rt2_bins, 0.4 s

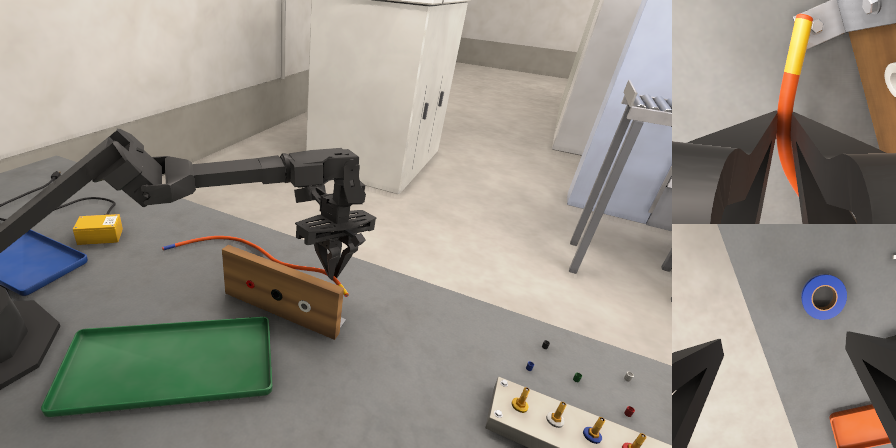R 379 -640 197, -4 -1 -100, 8 100 -1, 66. L 501 128 63, -13 -4 -99, -95 30 11, 7. Camera -21 -209 532, 72 47 -51, 57 -82 7

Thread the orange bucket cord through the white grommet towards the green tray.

0 128 128 128 128 128 128 0 128 127 127 124 126 105 255
